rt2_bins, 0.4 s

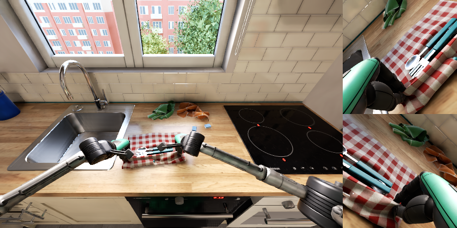R 449 -34 185, 0 4 -100, 99 14 1, 0, tips 15 40 125, 21 52 126, 3 48 126, -13 47 122, -28 49 109. L 420 201 184, -1 -3 -100, -99 14 0, 0, tips 10 -41 124, 18 -50 125, 2 -51 128, -12 -47 122, -28 -49 109. Base. Head 0 39. Camera 90 0 713, 77 0 -64, 0 -100 0

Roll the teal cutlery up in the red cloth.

0 129 128 143 129 114 128 255 128 128 128 128 128 128 128 128 128 128 128 128 128 128 128 132 129 143 125 114 128 255 128 128 128 128 128 128 128 128 128 128 128 128 128 128 128 128 128 128 128 128
